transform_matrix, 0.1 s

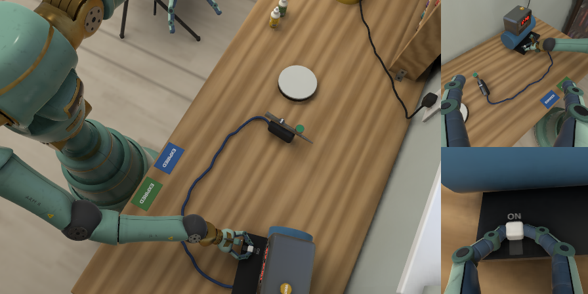R 584 -40 32, 81 20 -55, 24 -97 0, 10, tips 0 -10 95, 0 11 96. L 281 253 416, 68 -50 -54, -64 -76 -12, 83, tips 0 50 96, 0 -49 97. Camera 561 -162 999, -17 32 -93, 88 48 0
right matrix: 0.536 0.240 0.809 0.584 0.132 -0.971 0.200 -0.040 0.834 -0.001 -0.552 0.032; gripper: 0.010; thumb: 0.000 -0.010 0.095; index: 0.000 0.011 0.096
left matrix: 0.347 -0.645 0.681 0.281 -0.429 -0.755 -0.496 0.253 0.834 -0.120 -0.539 0.416; gripper: 0.083; thumb: 0.000 0.050 0.096; index: 0.000 -0.049 0.097

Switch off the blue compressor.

right matrix: 0.536 0.239 0.810 0.575 0.132 -0.971 0.200 -0.043 0.834 -0.001 -0.552 0.032; gripper: 0.000; thumb: 0.000 0.008 0.086; index: 0.000 -0.015 0.080
left matrix: 0.346 -0.644 0.682 0.281 -0.430 -0.755 -0.495 0.253 0.834 -0.122 -0.538 0.416
